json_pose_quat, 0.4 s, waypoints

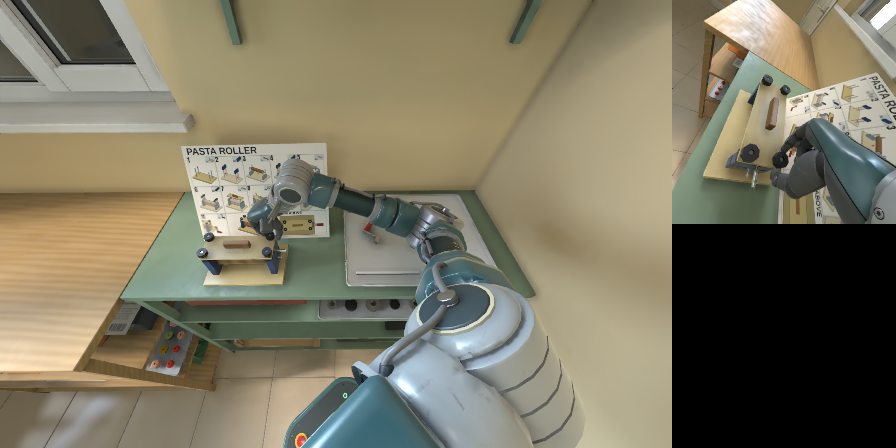R 515 -148 124, -2 -4 -100, 83 56 -4, 16, tips 17 28 124, 16 73 125, 7 44 66, -10 41 58, -22 40 53. Base. Head -39 50. Camera 112 -53 618, 50 -40 -77, -63 -78 0
{"arm": {"position": [0.515, -0.148, 0.124], "rotation": [0.000, -0.470, -0.882, 0.022], "gripper": 0.016, "thumb": [0.017, 0.028, 0.124], "index": [0.016, 0.073, 0.125], "middle": [0.007, 0.044, 0.066], "ring": [-0.010, 0.041, 0.058], "little": [-0.022, 0.040, 0.053]}, "base": [0.000, 0.000, 0.000], "head": [-0.680, 0.874]}

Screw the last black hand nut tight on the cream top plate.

{"arm": {"position": [0.516, -0.148, 0.126], "rotation": [0.005, -0.044, -0.999, 0.015], "gripper": 0.018, "thumb": [0.016, 0.024, 0.124], "index": [0.016, 0.071, 0.125], "middle": [0.007, 0.044, 0.073], "ring": [-0.010, 0.041, 0.063], "little": [-0.021, 0.039, 0.058]}}
